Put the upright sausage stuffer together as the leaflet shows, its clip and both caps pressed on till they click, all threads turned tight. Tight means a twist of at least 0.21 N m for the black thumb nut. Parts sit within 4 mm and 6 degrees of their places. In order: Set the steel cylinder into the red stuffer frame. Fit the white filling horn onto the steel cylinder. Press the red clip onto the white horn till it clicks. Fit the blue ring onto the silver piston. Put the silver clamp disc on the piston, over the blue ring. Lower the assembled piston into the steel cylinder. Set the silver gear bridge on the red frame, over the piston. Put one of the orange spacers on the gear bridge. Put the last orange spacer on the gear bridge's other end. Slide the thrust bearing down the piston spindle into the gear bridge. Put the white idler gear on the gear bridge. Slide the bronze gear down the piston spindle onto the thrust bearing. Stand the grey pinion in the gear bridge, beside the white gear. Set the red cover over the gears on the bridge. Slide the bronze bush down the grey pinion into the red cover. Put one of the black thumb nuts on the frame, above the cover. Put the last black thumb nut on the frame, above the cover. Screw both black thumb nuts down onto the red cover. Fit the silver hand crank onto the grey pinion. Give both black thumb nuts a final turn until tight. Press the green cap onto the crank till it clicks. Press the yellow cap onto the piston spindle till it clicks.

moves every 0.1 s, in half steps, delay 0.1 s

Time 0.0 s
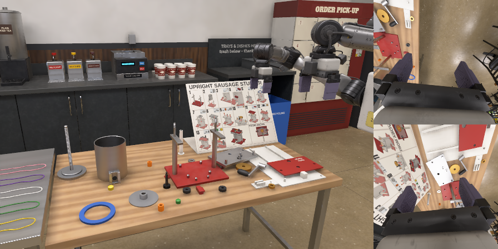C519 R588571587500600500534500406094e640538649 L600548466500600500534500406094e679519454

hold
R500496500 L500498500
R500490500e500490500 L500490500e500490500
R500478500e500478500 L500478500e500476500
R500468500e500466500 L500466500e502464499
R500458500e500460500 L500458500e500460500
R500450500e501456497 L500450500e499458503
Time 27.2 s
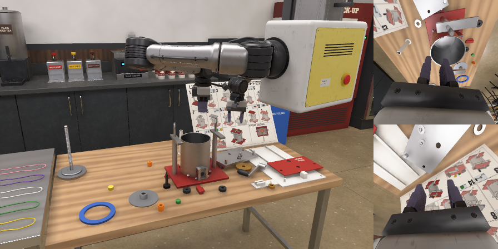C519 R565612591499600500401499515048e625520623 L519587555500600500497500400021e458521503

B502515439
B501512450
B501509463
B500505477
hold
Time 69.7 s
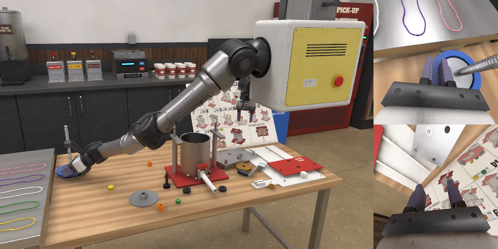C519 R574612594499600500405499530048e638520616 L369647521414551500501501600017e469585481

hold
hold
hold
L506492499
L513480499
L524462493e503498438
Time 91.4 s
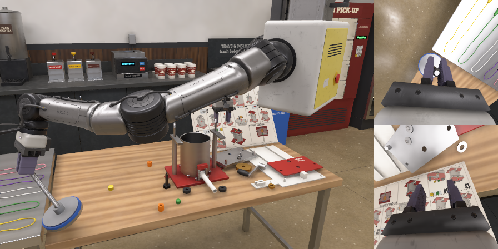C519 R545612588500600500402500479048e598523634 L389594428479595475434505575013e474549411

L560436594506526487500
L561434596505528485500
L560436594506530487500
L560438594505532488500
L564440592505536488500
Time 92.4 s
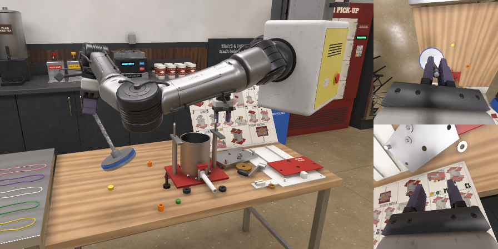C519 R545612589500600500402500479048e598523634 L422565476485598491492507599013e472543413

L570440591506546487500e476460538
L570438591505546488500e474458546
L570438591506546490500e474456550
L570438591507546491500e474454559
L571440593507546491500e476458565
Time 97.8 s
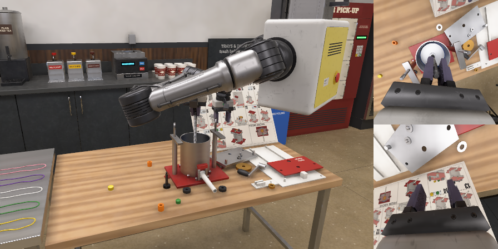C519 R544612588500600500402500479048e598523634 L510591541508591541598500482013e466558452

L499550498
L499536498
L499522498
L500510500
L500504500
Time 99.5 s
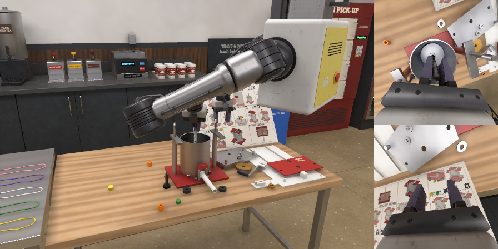C519 R544612589500600500402500479048e598523634 L510603542508591540598499482026e468562451

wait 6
L502500499
hold
hold
hold
Re505510501
Re519532505
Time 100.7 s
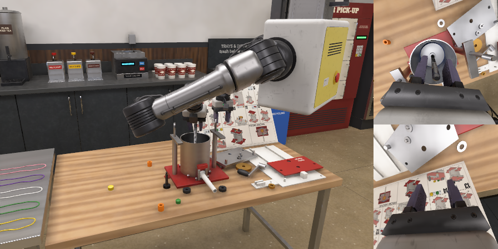C519 R544612589500600500402500479048e598523634 L510603542508591540598499482035e468562451

Re532554507
Re535562505
R500500500e533562501
Re530566496
Re532566495
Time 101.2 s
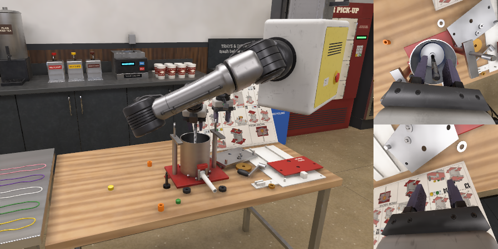C519 R544611589500600500402500479048e607539635 L510603542508591540598499482035e468562451

Re527564491
Re525562488
Re524560486 L500500500
Re519554484
hold
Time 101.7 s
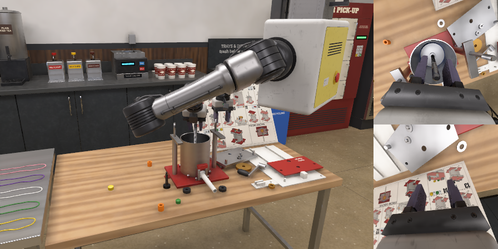C519 R544611589500600500402500479048e613555631 L510603542508591540598499482035e468562451

hold
hold
R500500500
hold
R502502499500496500488 L500496500
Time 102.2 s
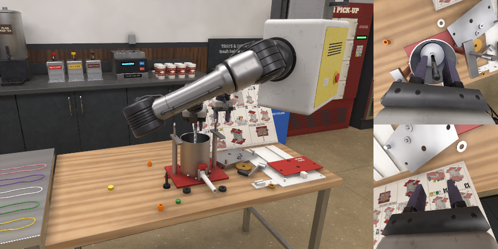C519 R544612589500600500402500479048e613556631 L510603542508591540598499482035e468562451

R504506495500486500500 L499486498
R510512489500470500500 L501470497
R516520484500448500500 L499446498
R520528479498430501500 L498434501
R522530478498422501500 L498446501
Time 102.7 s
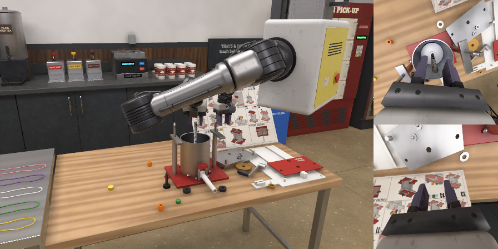C519 R547616585500600500416499446036e614557631 L510593541508591540598500482035e466557452

R525530476500420500500 L501468502
R525530476501418502500e498496501 L503486501
R524530477499418503500e496494500
R524532477499418503500
R524532477500418500500
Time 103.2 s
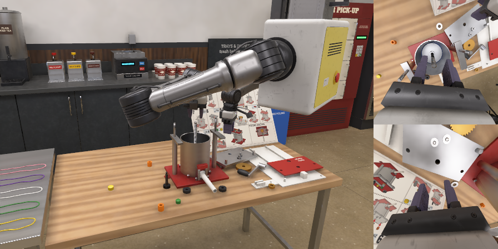C519 R553623580499600499468499405036e614556631 L510589541508591540598499482035e465555453

R522530475500418500500
R521530476501418502500e488496500
R524530477501418502500e486496499
R524530477501418502500e486496499
R525532476499418503500e485498497
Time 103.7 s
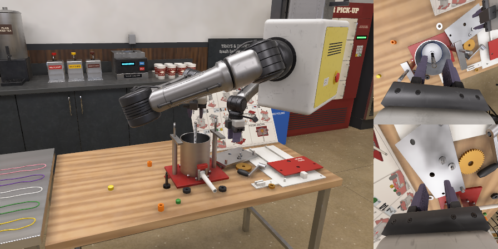C519 R560632573498600499548500412036e611556631 L510589541508591540598499482035e465555453

R522530475499420503500
R522528478501422502500
R519524482501432502500
R515518486501452502500
R509512492501472502500
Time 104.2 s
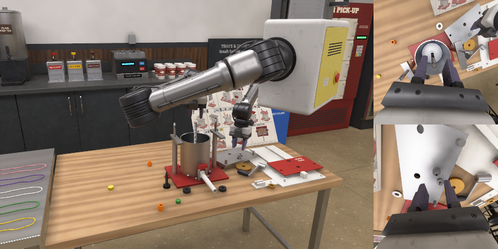C519 R565639568498600497589501455036e607556630 L510589541508591540598499482035e465555453

R502504496500488500500
hold
R498500501
hold
hold
hold
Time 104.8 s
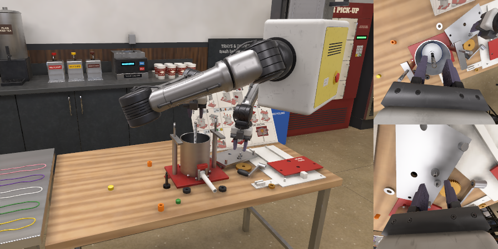C519 R565640567497600497593501463036e606556629 L510589541508591540598499482035e465555453

R502500499
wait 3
R503506501
R503516501
R502530499500498500500
R500538500e492516491
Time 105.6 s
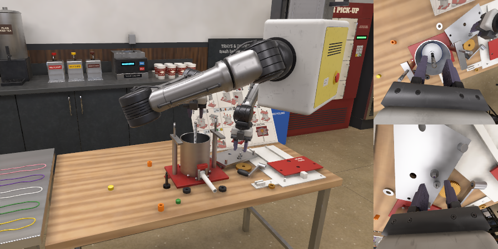C519 R566641567497600497593501463036e607557629 L510589541508591540598499482035e465555453

R500536500
R500528500501500502491
R500520500 L500500500
R500512500
hold
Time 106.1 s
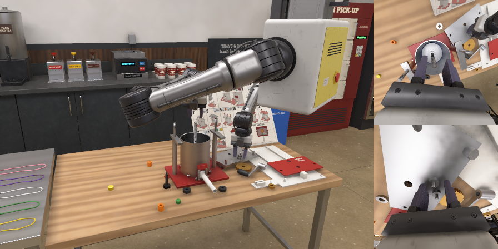C519 R566650567497600498593502463034e606561627 L510589541508591540598499482035e465555453

hold
R500500500500500500482
hold
hold
hold
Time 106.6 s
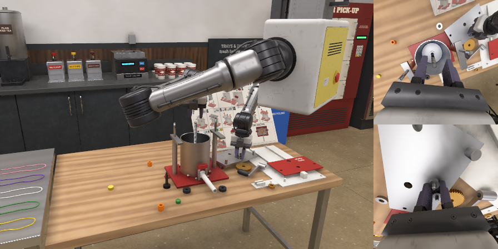C519 R566650567497600498593502463020e606561627 L510589541508591540598499482035e465555453

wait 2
R500494500 L488488503498492501500
R500486500 L473472505497482499500
R498466501500500500500 L449448512497466499500
R494440506501502502500 L429428517496452500500
R494412513501504502500 L414416520497442502500
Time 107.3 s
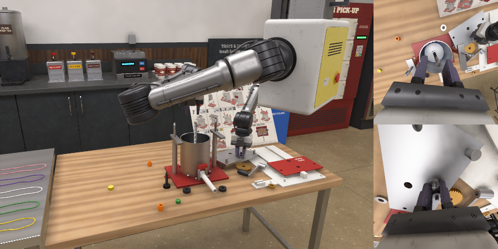C519 R566648567498600497593501463020e606560628 L505583542503592539600499495035e464552453

R494398517503506501500e508438525 L412414520499440503500
R492390518503506501500e508430525 L413414519503440501500
R491388519500508500500e512430521 L421420516504444502500
R492386521500508500500e519428521 L440440512504458502500
R493386523501508502500e519428517 L461462509501474502500
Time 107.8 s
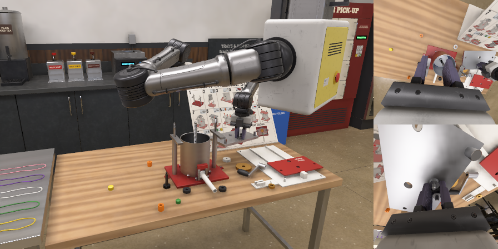C519 R565623571499600498591500458020e608545634 L482561547482592535589500546035e461540458

R492386521501508502500e518422515 L481482504501488502500
R491384519503508501500 L494494501501496502500
R484390509503508501500
R477404493501508502500
R463430461501508502500 L500500500
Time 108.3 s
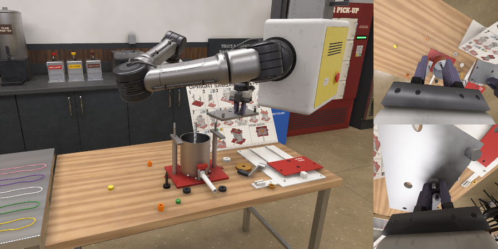C519 R563594575500600499587500451020e612526637 L477556548477591533582500557035e460537459

R451454433501506502500
R444472412501506502500e377488461 Le499500498
R441478405501506502500e370492449 Le500502500
R441482400501506502500e372492436
R440484398501506502500
